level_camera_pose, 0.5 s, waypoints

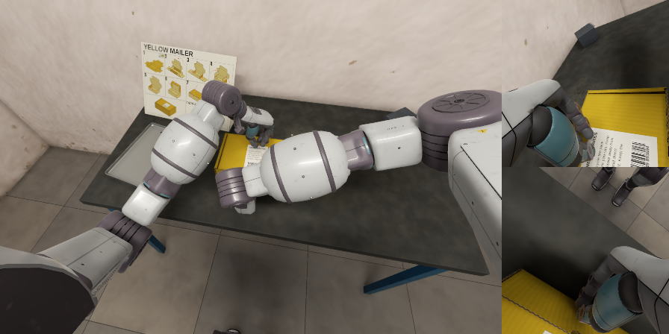R 1 686 410, 13 49 86, -9 87 -48, 0, tips 21 51 153, 30 65 155, 6 68 154. L 28 619 551, -1 100 -1, -86 -2 -51, 6, tips 21 -45 153, 29 -71 155, 5 -71 155. Base. Head 11 54. Camera 1517, 0 81 58, 100 0 0
R500671353513549586491587452000t500500500i500500500m500500500 L507655388499600499414498449006t500500500i500500500m500500500 B500500500 E500500

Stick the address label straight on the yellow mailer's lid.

R500672353t500504500i500496499 L505655375498600499408498460006i500499500
